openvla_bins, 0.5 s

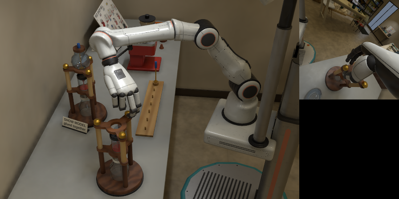R -89 38 1481, 0 81 59, 55 49 -68, 40, tips 22 35 176, 33 97 178, 9 97 177, -14 57 93, -30 56 84. Base. Camera 1244, -1 -81 -59

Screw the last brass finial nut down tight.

128 137 134 128 128 128 75 127 128 128 128 128 128 128 128 128 129 128 128 128 128 129 128 128 128
